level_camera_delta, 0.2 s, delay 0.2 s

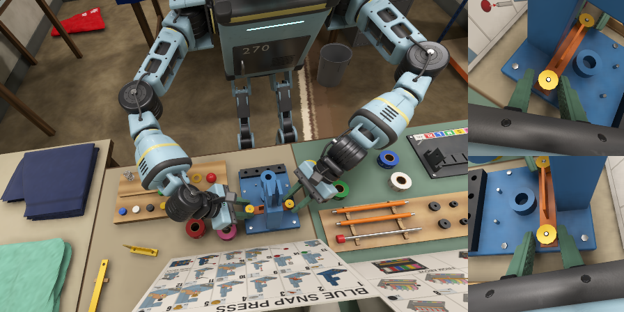R -26 693 253, 69 71 16, 23 0 -97, 31. L 103 694 266, -62 71 -34, -48 0 88, 32. Base. Camera 734, -8 84 53, 100 9 0

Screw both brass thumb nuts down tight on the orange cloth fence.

R506500501500495500484 L496499498500488500482 B500500500
